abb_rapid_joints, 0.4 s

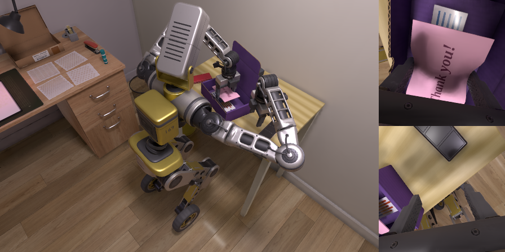R joints 123 78 -92 136 -63 103 -90, 270 -267 120, 3 5 -100, -48 -88 -6, 69. L joints 133 3 -115 105 -49 63 -22, 324 -39 68, 0 1 -100, 97 -25 0, 83. Torso joints 244. Base. Camera -413 -624 940, 41 48 -77, 76 -65 -1
T_ROB_R: MoveAbsJ [123.4,78.5,-92.2,135.9,-62.6,102.5,-90.1], vmax, fine, tool0;
T_ROB_R: g_MoveTo 69.2;
T_ROB_L: MoveAbsJ [133.0,2.7,-115.2,105.2,-49.2,63.5,-21.9], vmax, fine, tool0;
T_ROB_L: g_MoveTo 82.6;
Set_torso [244.2];
Set_base [0.0,0.0,0.0];

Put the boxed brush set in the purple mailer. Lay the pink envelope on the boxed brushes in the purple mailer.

T_ROB_R: MoveAbsJ [117.7,77.8,-92.5,123.0,-71.0,106.3,-128.4], vmax, fine, tool0;
T_ROB_L: MoveAbsJ [129.4,0.3,-119.0,107.0,-53.9,57.3,-18.6], vmax, fine, tool0;
T_ROB_L: g_MoveTo 82.4;
Set_base [-0.1,0.0,0.0];
